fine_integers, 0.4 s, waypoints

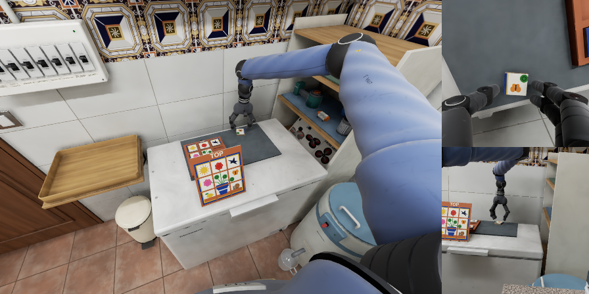R 931 -366 60, 0 0 -100, 24 97 0, 61, tips 0 -43 177, 15 41 178, -15 41 178. Base. Camera 137 -27 752, 68 -18 -72, -25 -97 0
93137,-36602,6028,3854,31139,-16,6103,0,-4300,17691,1517,4053,17798,-1517,4052,17790,0,0,0

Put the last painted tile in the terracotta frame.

93051,-36611,3274,3851,31139,-28,5241,0,-3800,17691,1517,3603,17798,-1517,3602,17790,4,1,-1
